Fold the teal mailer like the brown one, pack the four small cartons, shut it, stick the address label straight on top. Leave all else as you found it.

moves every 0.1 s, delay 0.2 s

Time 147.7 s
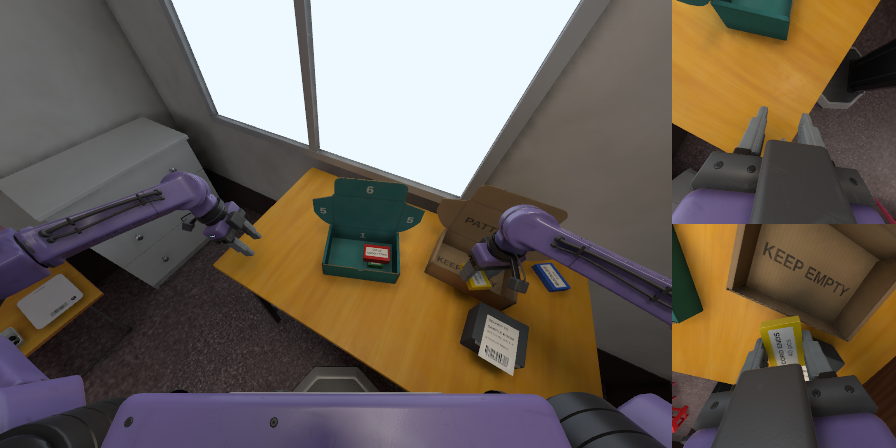C552 R590643318501600500600499504049e633572248 L442635336542591495486501401045e373570270 E500552

R429500527500504501500e456468567
R429500528501504501500e451476562
R428500528501504502500e448483556
R428500528501504502500e445490551
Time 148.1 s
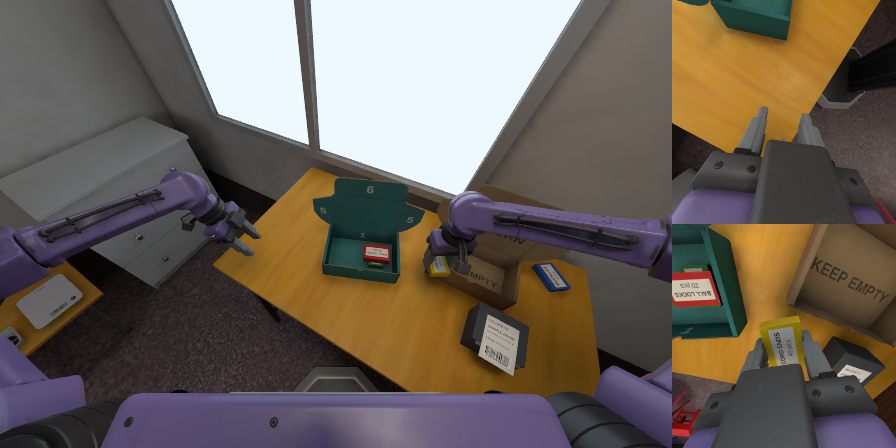C552 R567643327502600499600498500049e621555273 L442635336542591495486501401045e373570270 E500552

R429502528501504501500e442496546
R429505528501505501500e440502542 L500500500
R430508528500505501500e439507537
R430512527500504501500e437513533
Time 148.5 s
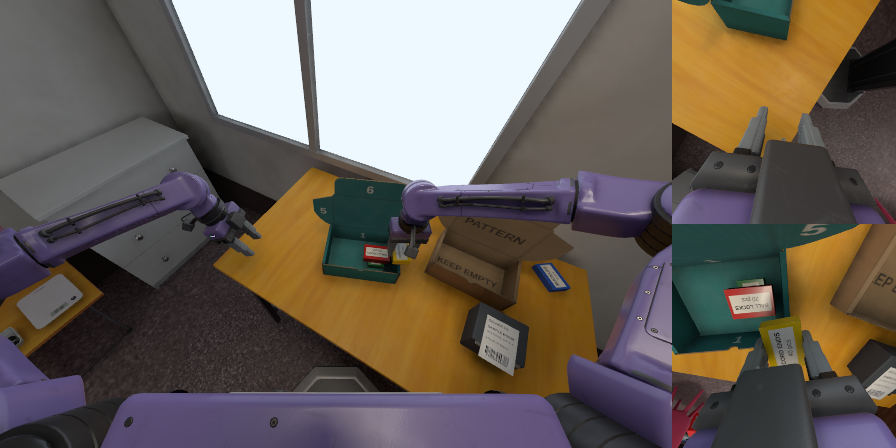C552 R543643336501600500600499495049e602550291 L442635336542591495486501401045e373570270 E500552

R433515526501504501500e438518528
R442515522501504501500
R455513517501504501500
R473508510
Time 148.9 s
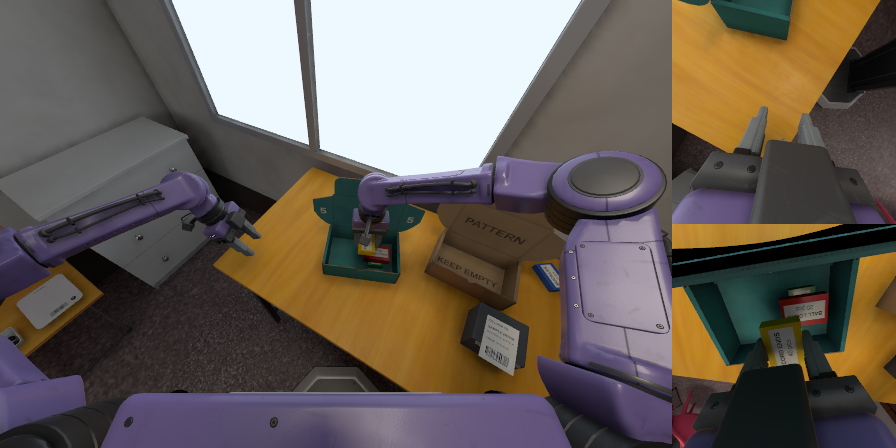C552 R520647346501600499599499490049e581554303 L442635336542591495486501401045e373570270 E500552

R487504505
R496500502501501501500
hold
hold
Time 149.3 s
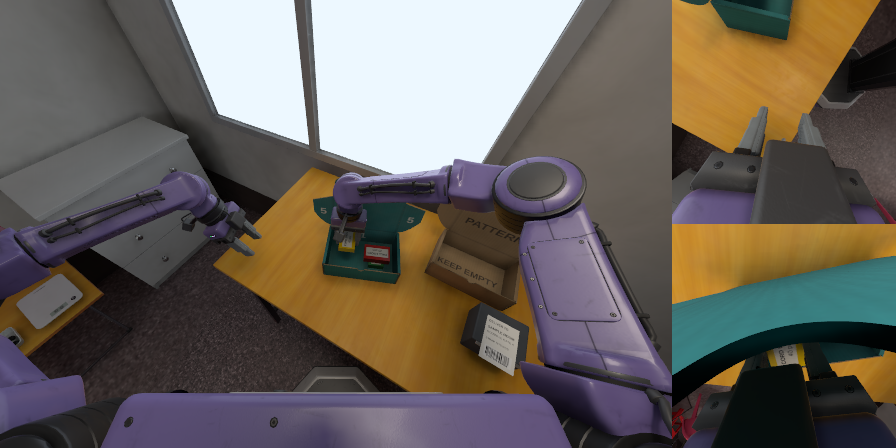C552 R509651350501600500599499486049e570558307 L442635336542591495486501401045e374570270 E500552

hold
R500514500
R500527500
R501538500e494524505
